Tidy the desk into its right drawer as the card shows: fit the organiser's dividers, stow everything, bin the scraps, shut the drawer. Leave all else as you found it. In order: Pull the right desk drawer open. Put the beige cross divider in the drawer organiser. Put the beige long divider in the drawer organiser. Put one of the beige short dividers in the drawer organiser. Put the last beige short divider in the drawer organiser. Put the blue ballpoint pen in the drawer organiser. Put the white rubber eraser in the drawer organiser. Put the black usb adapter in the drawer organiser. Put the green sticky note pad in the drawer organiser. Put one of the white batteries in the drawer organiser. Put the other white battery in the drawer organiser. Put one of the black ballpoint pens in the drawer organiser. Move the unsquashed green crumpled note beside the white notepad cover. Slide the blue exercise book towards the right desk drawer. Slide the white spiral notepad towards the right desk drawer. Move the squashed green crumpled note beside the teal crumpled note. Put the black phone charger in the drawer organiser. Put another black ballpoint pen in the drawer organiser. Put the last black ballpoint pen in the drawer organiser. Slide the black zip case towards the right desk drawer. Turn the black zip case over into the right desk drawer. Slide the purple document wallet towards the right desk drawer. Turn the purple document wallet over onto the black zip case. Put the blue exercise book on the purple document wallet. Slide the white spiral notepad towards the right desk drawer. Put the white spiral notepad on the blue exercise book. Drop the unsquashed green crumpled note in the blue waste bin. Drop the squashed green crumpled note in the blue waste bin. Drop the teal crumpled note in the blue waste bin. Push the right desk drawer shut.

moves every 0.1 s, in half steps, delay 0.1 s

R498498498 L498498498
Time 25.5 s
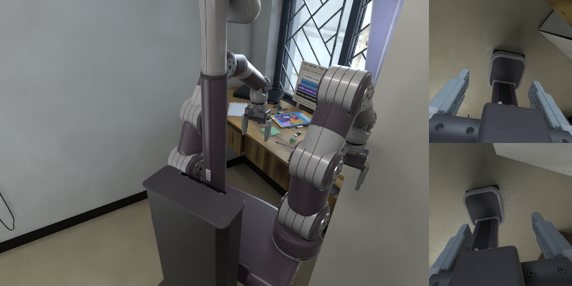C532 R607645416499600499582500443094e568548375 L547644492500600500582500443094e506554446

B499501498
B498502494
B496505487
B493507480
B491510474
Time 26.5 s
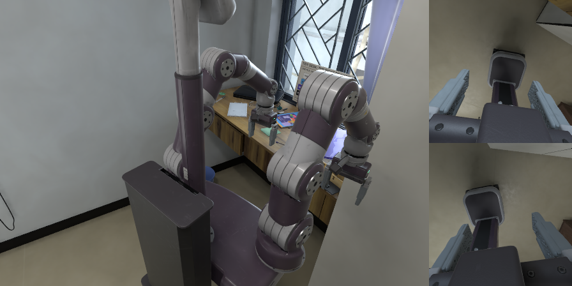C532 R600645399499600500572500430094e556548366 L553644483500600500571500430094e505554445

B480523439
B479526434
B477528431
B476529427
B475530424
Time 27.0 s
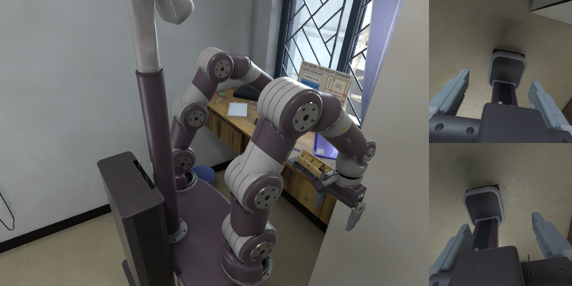C532 R584645377499600500553500415094e535548356 L558644470500600500553500415094e503554445

B474532420
B473533417
B473533415
B472534413
B472535413
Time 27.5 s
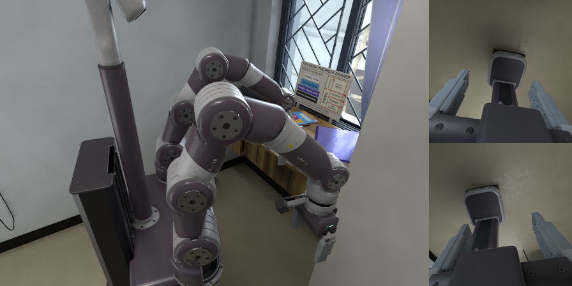C532 R558645355499600500525500403094e506548350 L561644452500600500525500403094e501554444

B472535413
B473535413
B473534414
B472534414
B473534416
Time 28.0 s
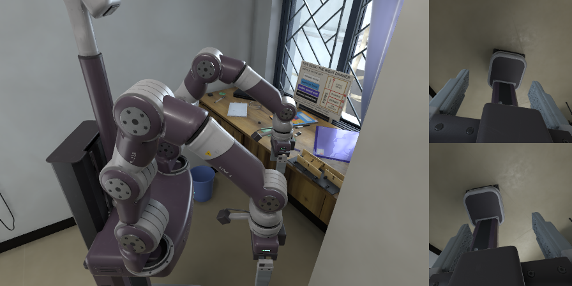C532 R524645342499600500494500400094e473548354 L558644433500600500494500400094e498554445

B473533417
B475531421
B476530425
B477529429
B477527432
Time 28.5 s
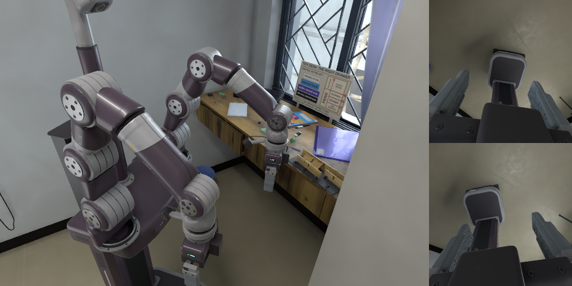C532 R491645340499600501465500406094e445548366 L550644418500600500465500406094e496554446

B479525435
B481522441
B482521446
B483519452
B486516458
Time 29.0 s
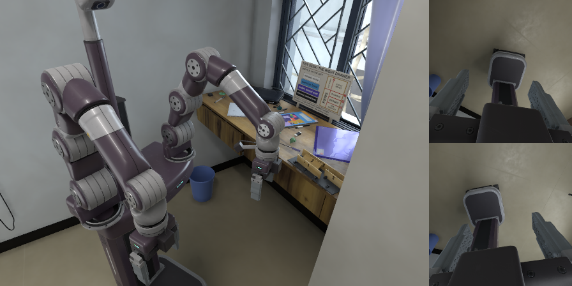C532 R467645345500600501445500416094e427548381 L541644408500600500445500417094e495554447

B488514463
B490512469
B491510475
B494507482
B496504489
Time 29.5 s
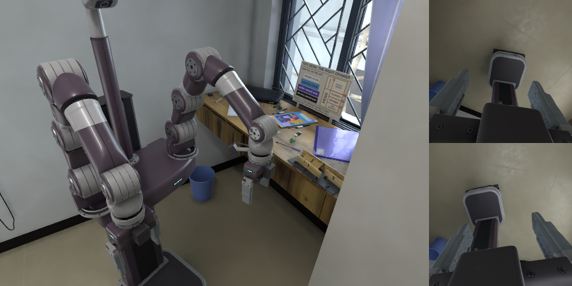C532 R454645350499600501436500423094e418548392 L535644403500600500435500424094e494554448

hold
hold
hold
hold
hold
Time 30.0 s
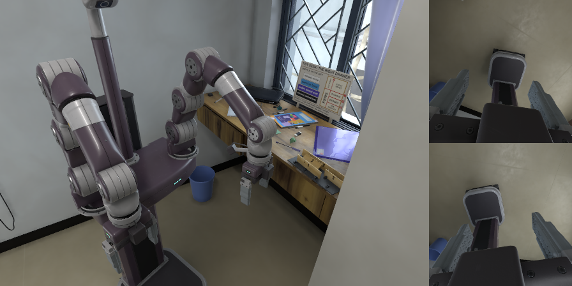C532 R453645350499600501435500424094e417548393 L535644403500600500434500424094e494554448

hold
R469534509 L528552537482480488500
R439572517 L564604572467458476500
R425588522 L594614589463450465500
R432580521498500500500 L606594582469452458500
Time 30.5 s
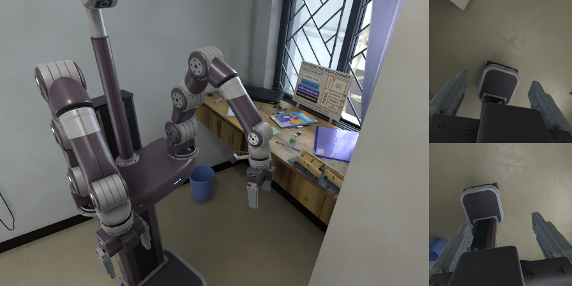C532 R445654352500600501435501424094e417548392 L544658412512598486450494414094e496554452

R454550514 L574556554482468469500
R480518506e498504498 L528518523493486484500e521504499
Re500504502 Le509492498
L501498506500500498460
R485516505 L528514521496492489460
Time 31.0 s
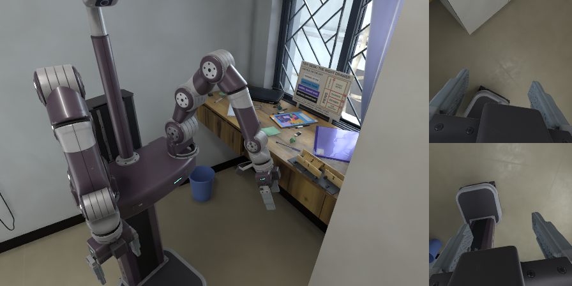C532 R438663355500600500435500424094e417550390 L556668420532592479465491407094e505557453

R463544510 L573536548492478472460
R452558514 L605552571491466459460
R465538510 L622560596493460449460
R487512505 L625560609495460441478
L617558627501458434500
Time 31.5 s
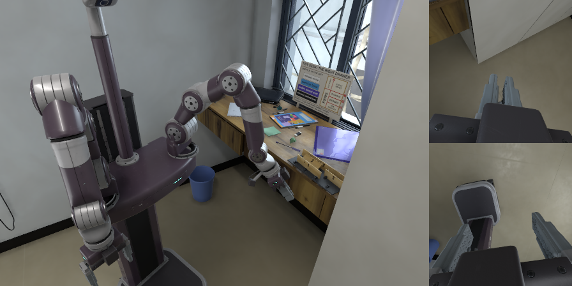C532 R430673357500600501435501424094e417553384 L579680436563577485486492401000e519568453

L602556644505456431500
L570554660511456427500
L535550668518456422500
L486544669525456419500e564710552
Re503498497 L447536660528456424500e557708556
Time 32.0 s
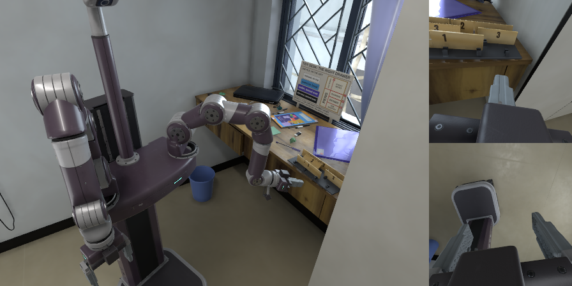C532 R430673357500600500435500424094e417553384 L600694475595524519521498402000e542607462

L438524611523468446500e525656545
L452510557514482466500e497590524
R494500499 L467502529509488479500
Re500500502 L474500523507492485500e483536511
L476502523507492487500
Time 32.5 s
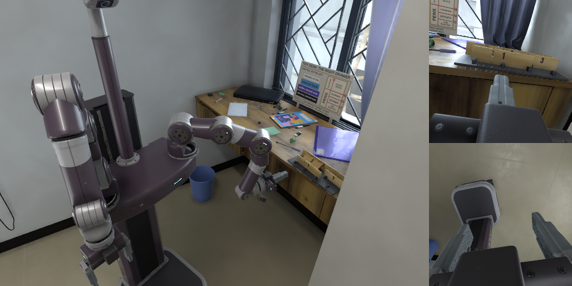C532 R430673357500600500435500424094e417553384 L589699496591486539540500408000e548639472

L474502523507492487500
L474504523505492487500
L474502523505492487500
L474502525507492487500
Re500500502 L474502523507492489500e439526515
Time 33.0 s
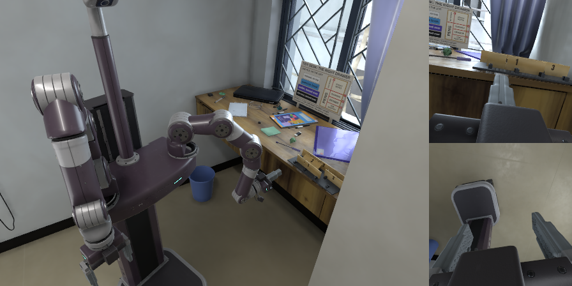C532 R430673357500600500435500424094e417553384 L583700502585473544546500411000e539648476

L496514528504494491500e445534518
Re497502505 L534534541502496492500e456556529
Re504494493 L544538539e471554526
L526520522500500500500
L505506503
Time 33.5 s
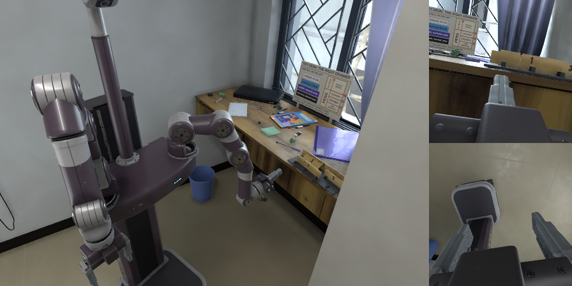C532 R430672357500600500435500424094e417553385 L587706511581465547550499413000e527659481

L498500498
hold
hold
hold
hold
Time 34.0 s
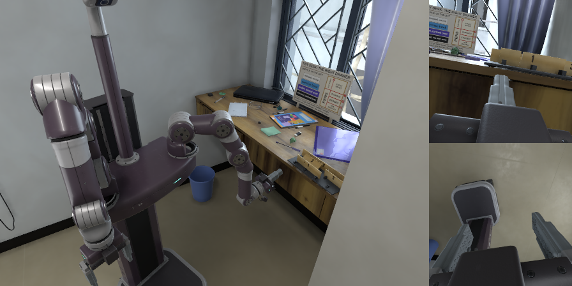C532 R430673357500600500435500424094e417553384 L588707511582466547549500413000e527660482

R496498499
hold
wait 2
R498502500 L498500500
R498510500e500510500 L498508500e500512500
R498522500e500522502 L498520500e500522500
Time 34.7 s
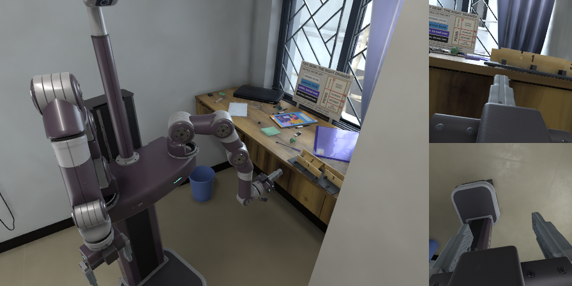C532 R430673357500600500435500424094e417553384 L588707511582466547549500413000e527660482

R498532502e499534504 L498532500e500534500
R498542502e500540500 L498540500e500542500
R498550500e503546495 L498550500e498552500
R498554500e504550491 L498554500e496558499
R498552500e503548495 L498550500e498554500
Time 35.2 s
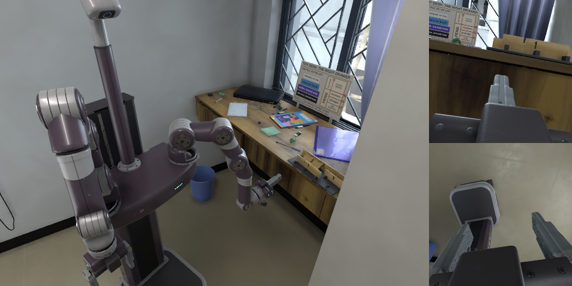C532 R430682357500600500435500424094e418562383 L588717511582466547549500413000e526670482

R498546500e500546500 L500544500e500546500
R498542500e499544506 L498540502e502542500
R498544502e500546502 L498544502e500546500
R498546502e500546500 L498544500e500548500
R498546500e500546500 L500544500e500546500
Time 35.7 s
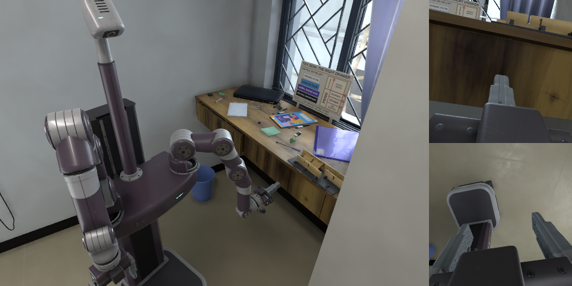C532 R430695357500600500435500424094e418575382 L587730511582466547549500413000e526683482

R498544500e500544502 L498542500e502544500
R498540500e499542504 L498540500e502542500
R498542500e500544502 L498542500e500544500
R498544500e500544500 L500542500e500546500
R498546502e500544498 L500544500e500546500
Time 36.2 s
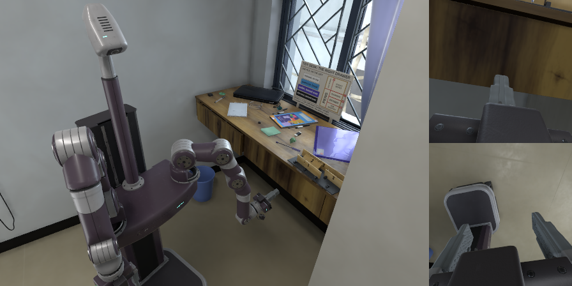C532 R430707357500600500435500424094e418587382 L588742511582466547549500413000e526695482

R498544502e500544500 L498542500e500544500
R498542500e500544502 L498542500e500544500
R498538500e497542505 L498536500e502538500
R498530500e495536513 L498528500e504530501
R498518500e495524511 L498516502e504518501
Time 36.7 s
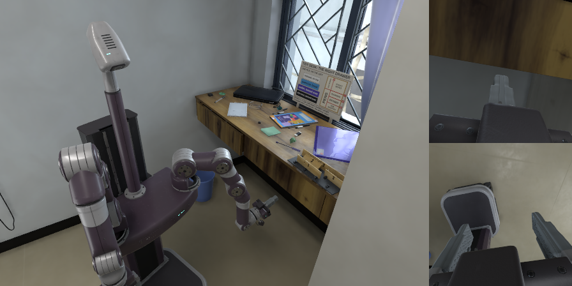C532 R430719357500600500435500424094e418599383 L588753511582466547549500413000e526706482

Re499510504
L500500500
hold
hold
L503498503
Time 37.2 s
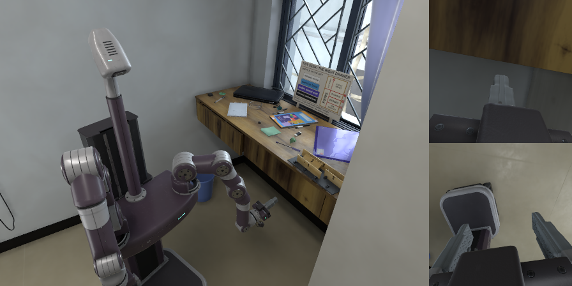C532 R430721357500600500435500424094e417602384 L588756511582466547549500413000e527709482

L531496515
L565496531
L579494539500498500500
L581494539
L581494539
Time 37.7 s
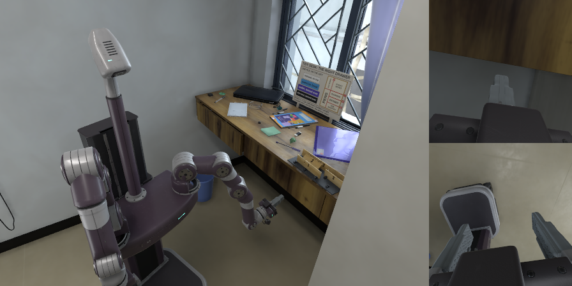C532 R430721357500600500435500424094e417602384 L599755516581465547550500413000e529711485

L575490538500500502500
L551480526
L526470512
R498500500 L504466501500500502500
L487472493
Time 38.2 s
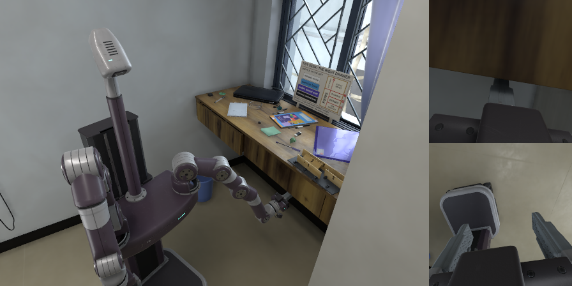C532 R430721357500600500435500424094e417602384 L615751524581465547550500414000e531714488

L473484484500498500500
L461490473500494498500
L440490458502484498500
L423488441502478498500
L414486435502476498500
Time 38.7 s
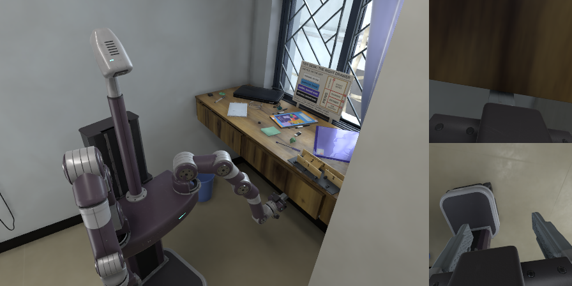C532 R430721357500600500435500424094e417602384 L607749519579467552555500416000e533706484

L414486437503476497500
L412486445503476497500
L409486448503478497500
L405484450505478497500
L406484452505478497500
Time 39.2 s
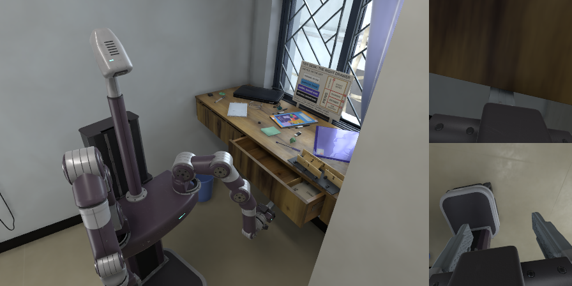C532 R430721357500600500435500424094e417602384 L584749504567467567571500429000e529701467

L404484451503476497500
L406484452502478498500
L404484451502478498500
L404484453503478497500
L405484456504478499500
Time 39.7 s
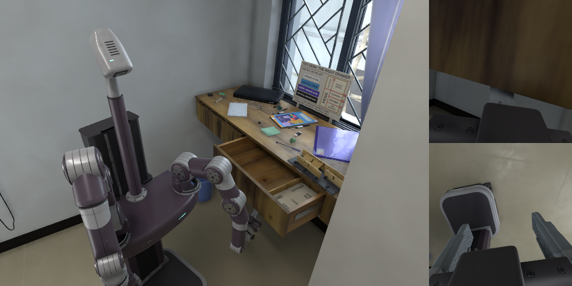C532 R430721357500600500435500424094e417602384 L560749491552467579583500445000e521700449

L404484455504478499500
L404484455502478498500
L407484460502478500500
L413484466504478501500
L423484470504476501500
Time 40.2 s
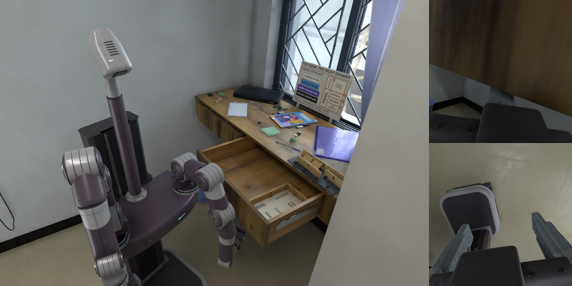C532 R430721357500600500435500424094e417602384 L535749478536467587592499462000e507701433

L437484479502480500500
L454484487502488500500
L463484492
L469484493
L480484499
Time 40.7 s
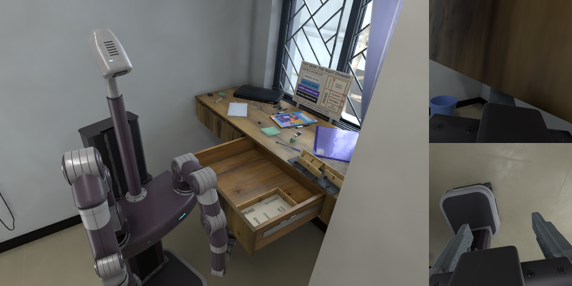C532 R430721357500600500435500424094e417602384 L520749471525467591596500474000e500701427

L488484506
hold
hold
L492512506493498503500
L489536502485498505500
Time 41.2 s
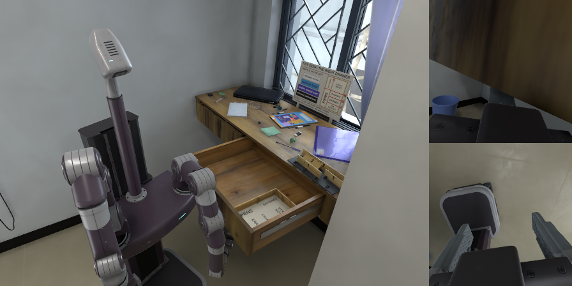C532 R430721357500600500435500424094e417602384 L518749470524467591597500474000e498701426

L476546472473500508500
L458540439467500509500
L443526419463500508500
L439516416465498508500
L459508446478498505500
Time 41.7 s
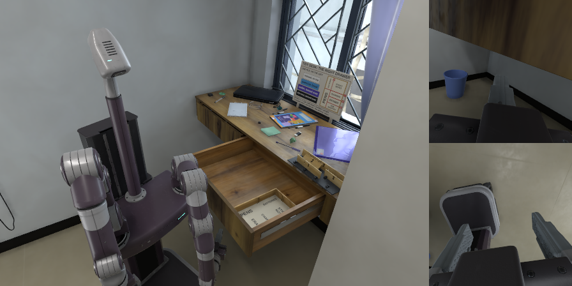C532 R430722356500600500435500424094e417602384 L508759457526493596596500474000e489698420

L484502482491498502500
hold
hold
hold
hold
hold
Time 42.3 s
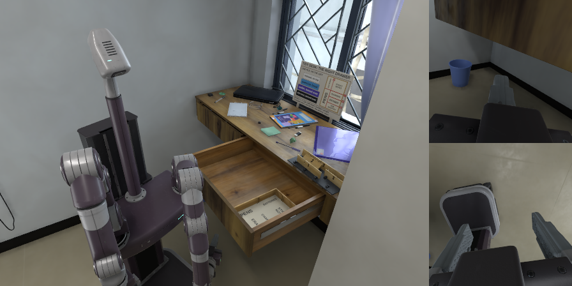C532 R430722357500600500435500424094e417602384 L505759453526500597597500474000e484695417

L502498502
hold
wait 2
R500496502 L500496500
R500490502e500490500 L500490502e499492504
R500480502e500480500 L500480502e499482504
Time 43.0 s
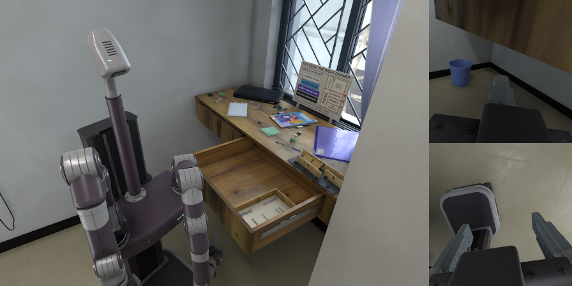C532 R430721357500600500435500424094e417602384 L505759453526500597597500474000e484695417

R500470502e500470498 L500470502e500472502
R500462502e500462500 L500462502e500464500
R500452502e500454502 L500454502e500454500
R500444502e496450507 L500446502e500446498
R500440502e495448511 L500442502e500442498
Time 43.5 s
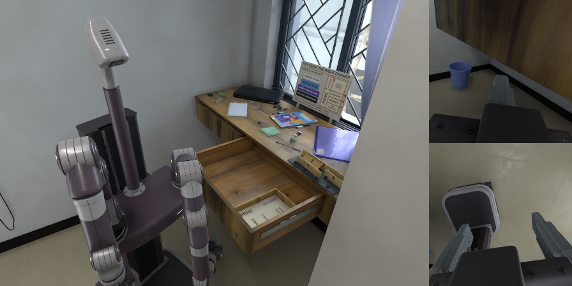C532 R430711357500600501435500424094e417593384 L505749453526500597597500474000e484686417

R500446502e497450505 L500446502e500448500
R500452502e500452500 L500452500e500454500
R500456502e500454498 L500456500e500458500
R500454502e500456500 L500456502e500458500
R500452502e500454502 L500454502e500454500
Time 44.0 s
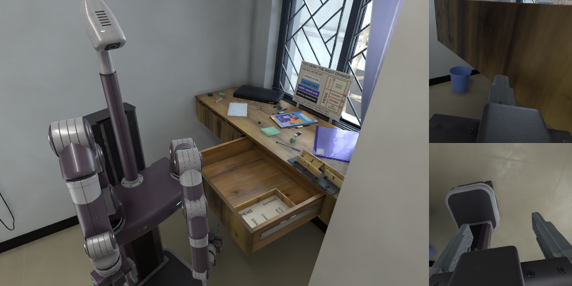C532 R429698357500600500435500424094e416581385 L505736453526500597597500474000e484673417

R500452502e500454500 L500452502e500454500
R502452502e500454500 L500452502e500454500
R502452502e500454500 L500454502e500454500
R500458502e501456496 L500458502e500460500
R500456502e500456498 L500456502e500458500
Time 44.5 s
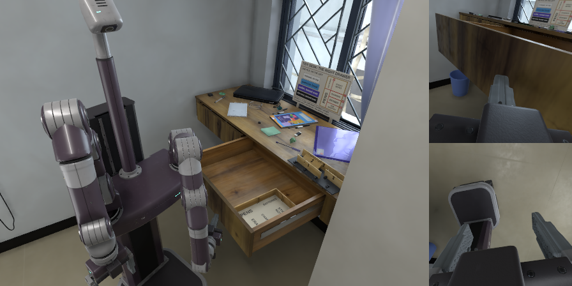C532 R430686357500600500435500424094e416569386 L505724453526500597597500474000e484661417

R500456502e500456500 L500456502e500458500
R500454502e500456500 L500456502e500456500
R500454502e500456500 L500454502e502456500
R500456502e500456500 L500456502e502458500
R500456502e500456500 L500458502e502458500
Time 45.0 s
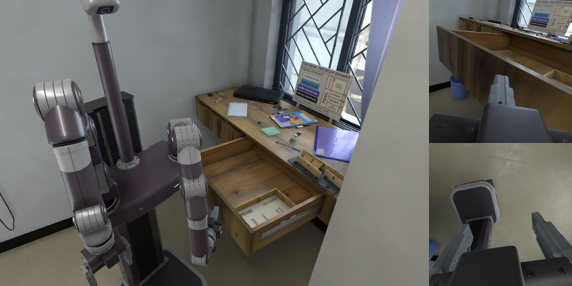C532 R430675356500600500435500424094e416557385 L505712453526500597597500474000e484649417

R499456504e500456500 L500458502e500458500
R500456502e500456500 L500456502e500456500
R500456502e500458500 L500456502e502458500
R500462502e503460497 L500462502e502462500
R499470504e505464489 L500470502e502472502
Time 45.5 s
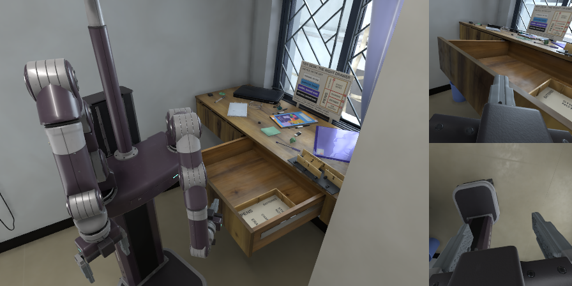C532 R430663356500600500435500424094e416546385 L505701453526500597597500474000e484638417

R499480504e504474491 L500480502e500482502
R500488502
hold
R500496502498500500500
hold
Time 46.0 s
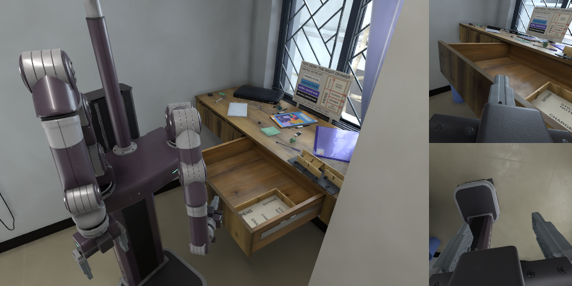C532 R430660356500600500435500424094e417540384 L505698453526500597597500474000e484634417

hold
L569462493490518516500
L639426485478538532500
L669412479474552541500
R501498504 L668414475477560546540
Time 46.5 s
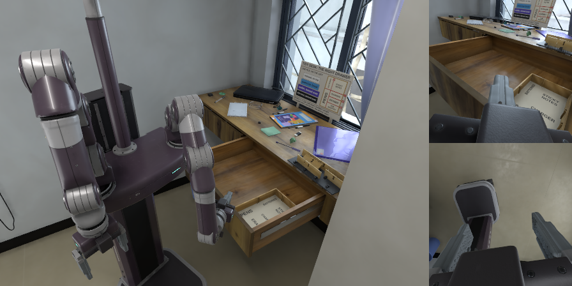C532 R429660356500600500435500424094e417540384 L523688451541514590590510458000e490620418

L659420469480568553540
L649424466483576558540
L632424469491584557539
L619420472501590551500
L604418483511594541500
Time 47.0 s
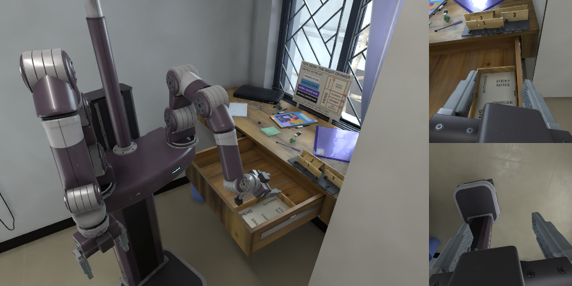C532 R430660357500600500435500424094e417540384 L563668443570554547533534412070e500580437

L592420492522594532500
L578430501530596523500e495442583
L565450513534594520500e500462574
L540482532539590525500e511478560
Re500498498 L518508545540584530500e527482545
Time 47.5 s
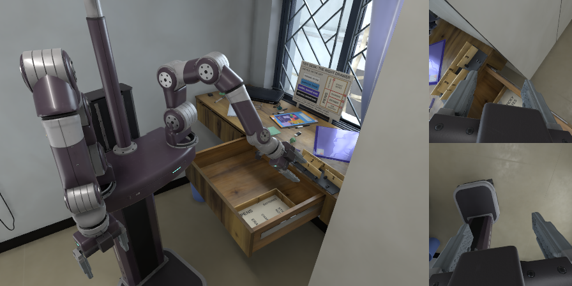C532 R430660357500600500435500424094e417540384 L585652443572569499449553432070e501561460

L502516544527554525500
L496514534513524515500
L496512528508508510500
L496510526508504510500
L496510528508504510500
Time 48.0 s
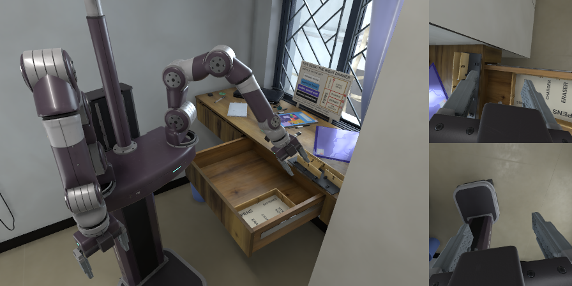C532 R430660357500600500435500424094e417540384 L586656452557582491421551466070e508557467

L496512528506506510500
L496512528506506510500
L494510527506504510500
L494510527508504512500
L496510528506506512500
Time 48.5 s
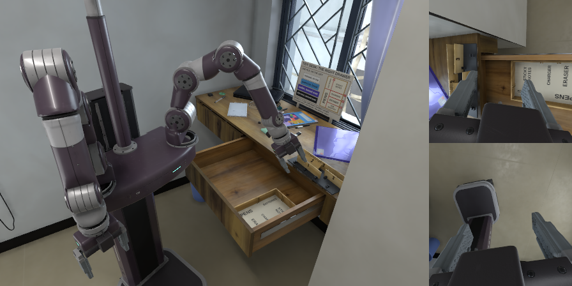C532 R430660357500600500435500424094e417540384 L585659459548587493415545473070e515554469

L498510526506506510500
L495510530506504510500
L488522551506500518500
L487528575506494526500
L486532589507490530500
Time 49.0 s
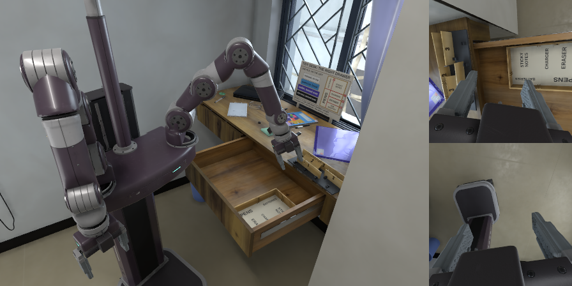C532 R430660357500600500435500424094e417540384 L583664469536593496409534478070e524552472

L486532595507488530500
L481542621502478537500
L475550644496468544500
L482538607497474532500
L494514546
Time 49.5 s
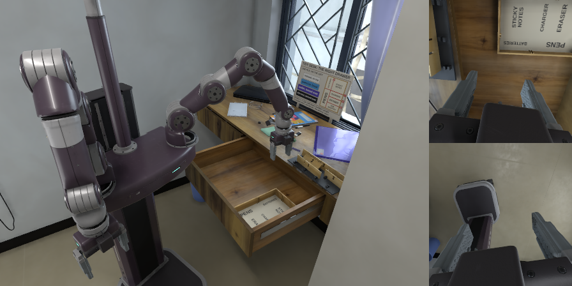C532 R430660357500600500435500424094e417540384 L578676500502600499408502461070e533563488

L499498504502498500500
hold
hold
B504507500
L500498502 B511519501
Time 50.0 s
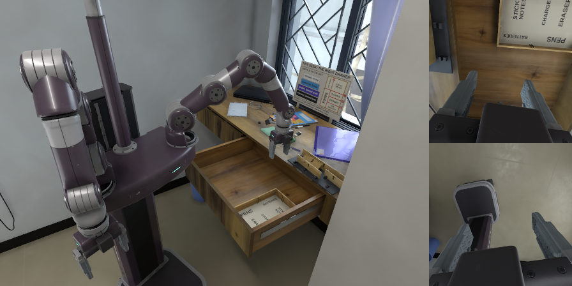C532 R430660357500600500435500424094e417540384 L578676502500600500409500459070e535566491

B520532503
L511506505500500502500 B526541504
B528546504
B527545504
B524540503
